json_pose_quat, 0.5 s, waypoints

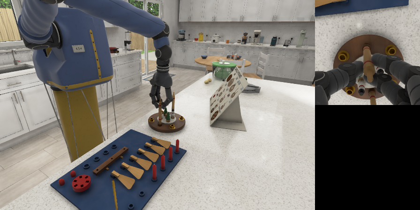R 714 82 146, -4 1 -100, -100 1 4, 2, tips 0 -15 176, 15 15 178, -15 4 176. Base. Camera 1274 -556 530, -62 67 -42, 73 68 0
{"arm": {"position": [0.714, 0.082, 0.146], "rotation": [0.012, 0.705, -0.709, -0.017], "gripper": 0.002, "thumb": [0.000, -0.015, 0.176], "index": [0.015, 0.015, 0.178], "middle": [-0.015, 0.004, 0.176]}, "base": [0.000, 0.000, 0.000]}

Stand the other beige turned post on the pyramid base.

{"arm": {"position": [0.714, 0.081, 0.136], "gripper": 0.006, "thumb": [0.000, -0.017, 0.176], "index": [0.015, 0.017, 0.178], "middle": [-0.015, 0.007, 0.176]}}
